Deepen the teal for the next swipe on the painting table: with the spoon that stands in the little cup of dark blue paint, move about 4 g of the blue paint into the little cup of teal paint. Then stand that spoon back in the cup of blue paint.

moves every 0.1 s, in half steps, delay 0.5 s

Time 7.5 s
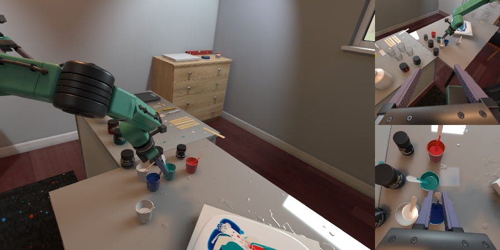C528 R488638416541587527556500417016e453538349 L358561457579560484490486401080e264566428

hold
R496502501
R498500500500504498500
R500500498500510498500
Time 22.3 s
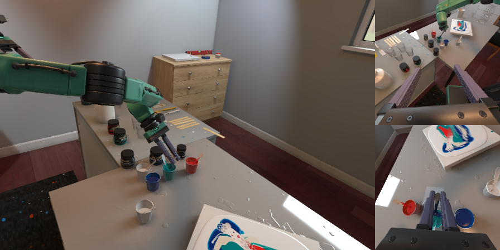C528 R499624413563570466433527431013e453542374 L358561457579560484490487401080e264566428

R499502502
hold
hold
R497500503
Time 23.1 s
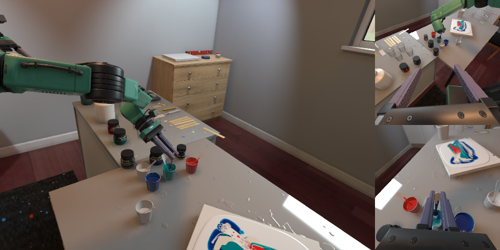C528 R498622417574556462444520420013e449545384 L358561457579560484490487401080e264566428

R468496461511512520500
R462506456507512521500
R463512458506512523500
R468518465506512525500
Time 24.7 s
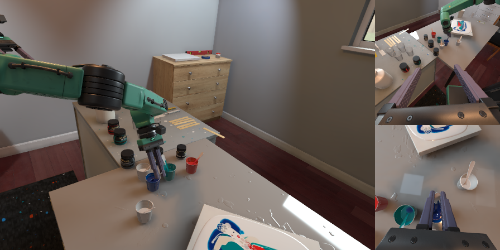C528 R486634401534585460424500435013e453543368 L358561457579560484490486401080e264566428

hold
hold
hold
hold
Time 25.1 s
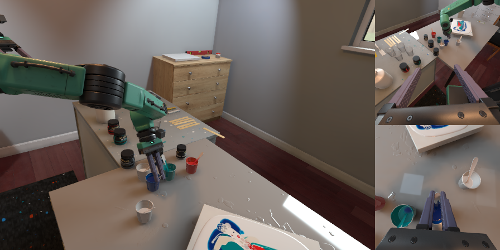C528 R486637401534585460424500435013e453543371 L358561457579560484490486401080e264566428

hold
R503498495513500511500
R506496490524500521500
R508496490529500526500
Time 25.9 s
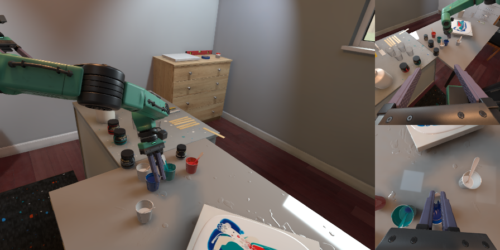C528 R486637401531588463424500435013e453542368 L358562457579559484490486401080e264566428

R504502493529500526500
R502518493529500526500
R501524496527500524500
R501522498526502520500
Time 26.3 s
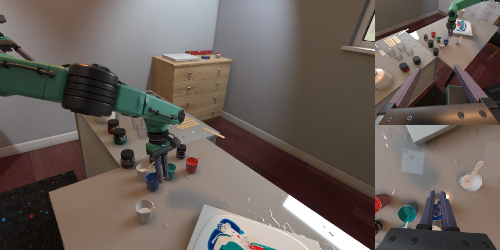C528 R489634398511598487424500435013e453539354 L358561457579560484490486401080e264566428

R498520500523500517500
R497512503516500513500
R497506503508500506500
hold
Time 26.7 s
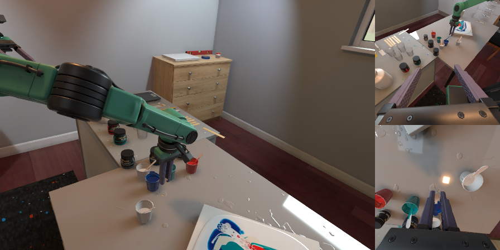C528 R490635396492599509424499435013e452538347 L358561457579560484490487401080e264566428

R495498505500504500500
R502498510500512500500
R510498514500520500500
R517498520500528500500
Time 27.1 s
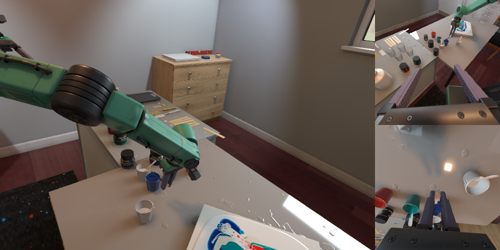C528 R491638395480595523424500435013e453540348 L358561457579560484490487401080e264566428

R519498526500532500500
R519500528500532500500
R517498527498532499500
R512492522492526492500
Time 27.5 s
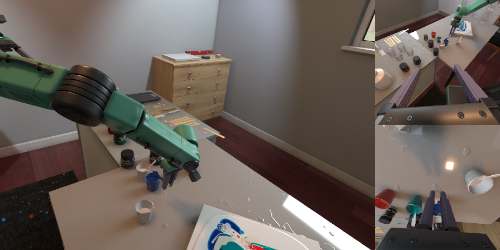C528 R492639397482595525420500440013e453540349 L358561457579560484490486401080e264566428

R508484516485516483500
R500480510478506477500
R496478507475500473500
R497480505473496474500
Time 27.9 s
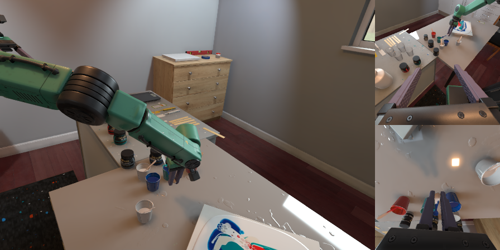C528 R498639402488595528408500461013e453541352 L358561457579560484490486401080e264566428

R498482507471494474500
R496482509471494474500
R496482509473492474500
R496484509473490474500
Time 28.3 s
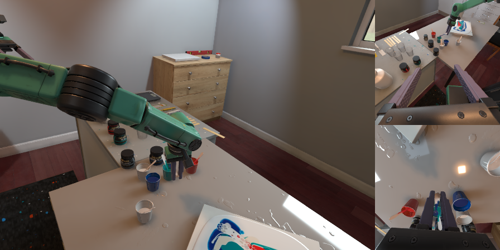C528 R500635405504598517405509469013e453540351 L358561457579560484490487401080e264566428

R497486511471490474500
R495486514471488474500
R494488518471488476500
R494488518471488476500
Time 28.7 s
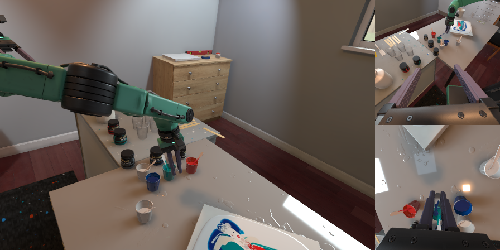C528 R500631406523597498410521462013e453539353 L358561457579560484490486401080e264566428

R494490518472486478500
R494490518472484478500
R495490520472484480500
R493490522470484481500
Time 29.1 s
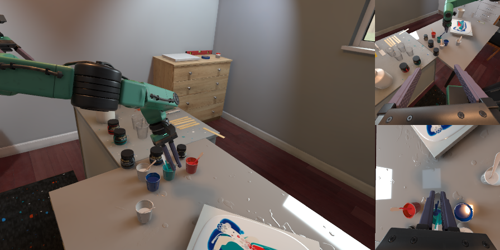C528 R500627408543588481418528450013e454539360 L358561457579560484490487401080e264566428

R493492522470484481500
R493494522473484484500
R493494520479488489500
R495498512488492493500
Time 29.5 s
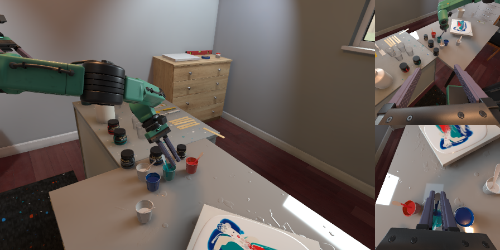C528 R499624412559574469430529435013e453541371 L358561457579560484490487401080e264566428

hold
hold
hold
hold
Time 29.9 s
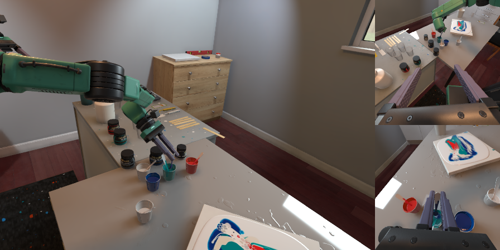C528 R498622416572559463442522422013e450544382 L358561457579560484490486401080e264566428

R499500502
R498490499501504504500
R494482491504506507500
R486482479509508512500
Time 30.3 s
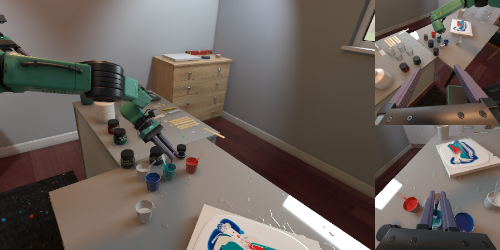C528 R498622417574556463444520420013e449545384 L358561457579560484490487401080e264566428

R476486469511512518500
R468496461509512520500
R463506458508512523500
R463512460506512523500
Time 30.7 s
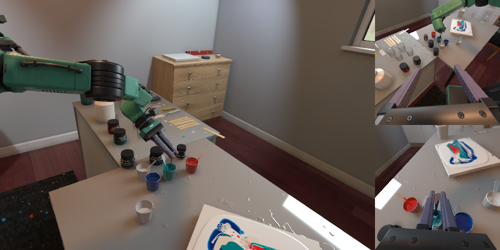C528 R497620417572558462442520421013e450544383 L358561457579560484490486401080e264566428

R468518465504512526500
R479530472504510526500
R491538482502508526500
R499542494501506520500
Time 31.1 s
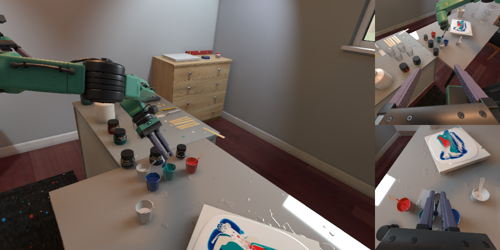C528 R493618410562568462435518426013e453541373 L358561457579559484490486401080e264566428

R501544504500504515500
R498544507500502508500
R495542505
R495536505
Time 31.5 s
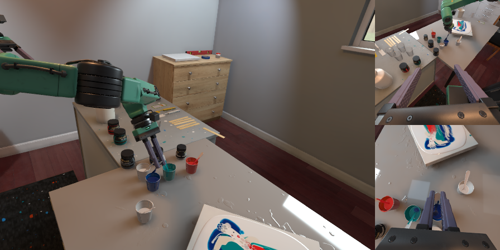C528 R486623401543581461426507433013e454540364 L358561457579559484490486401080e264566428

R497528503
R497516503
R499506502
R499502502
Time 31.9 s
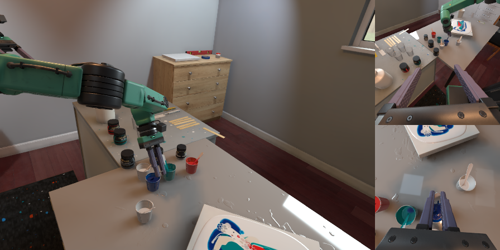C528 R486632401534585460424499435013e454542367 L358561457579560484490486401080e264566428

hold
hold
hold
R501498498513500509500
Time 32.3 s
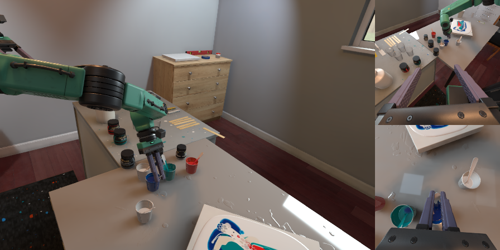C528 R486637401534585460424500435013e453544370 L358561457579560484490487401080e264566428

R506496492524500521500
R507498488529500526500
R508496490529500526500
R508482492529500526500
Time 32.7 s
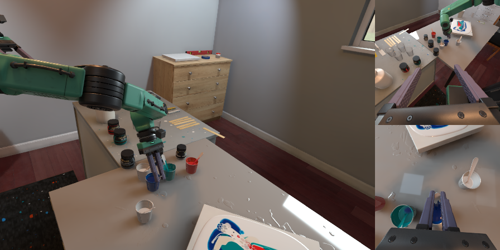C528 R486637401534585460424500435013e453544370 L358561457579560484490486401080e264566428

R507470494529500526500
R505482495529500526500
R504502493529500524500
R502516493529500524500
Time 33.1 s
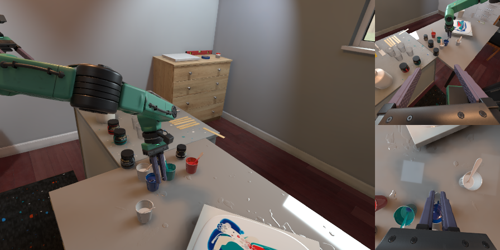C528 R488636399520595476424500435013e454541360 L358561457579560484490487401080e264566428

R501524496529500524500
R500524498526500522500
R498520500521500517500
R499512502515500511500
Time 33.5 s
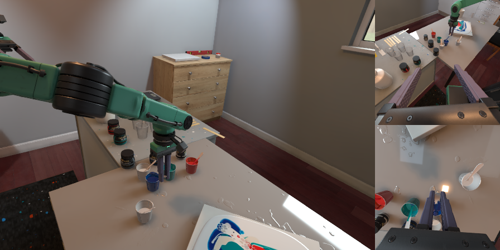C528 R490632397501600498424499435013e453538349 L358561457579559484490486401080e264566428

R495504503508500506500
R493502504503502503500
R495500505500504502500
R504498509500510500500
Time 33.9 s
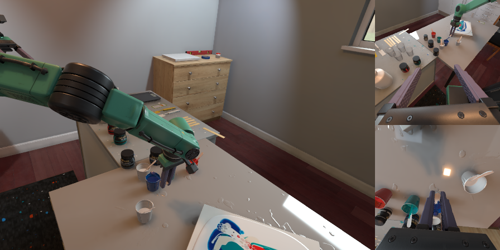C528 R491637395484597518424499435013e452539347 L358561457579560484490487401080e264566428

R512498514500520500500
R516500521500528500500
R519500526500532500500
R521498528500534500500
